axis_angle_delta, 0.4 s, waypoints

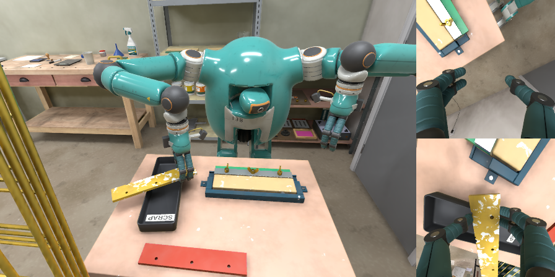R 454 -220 69, 2 -3 -100, 87 49 1, 42, tips 0 -29 145, 12 30 146, -12 30 147. L 382 232 152, 0 1 -100, -82 58 1, 70, tips 0 44 145, 12 -43 147, -12 -43 146. Base. Camera 980 -70 525, -84 -10 -53, -10 99 -4

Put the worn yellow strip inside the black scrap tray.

right position: -2.2 -2.3 0.1; rotation: -0.01 0.00 1.00 25.0; gripper: 2.7; thumb: 0.0 2.9 -1.1; index: 0.0 -2.4 -0.7; middle: 0.0 -2.5 -0.8
left position: 0.0 0.0 0.0; gripper: 7.0; thumb: 0.0 0.0 0.0; index: 0.0 0.0 0.0; middle: 0.0 0.0 0.0
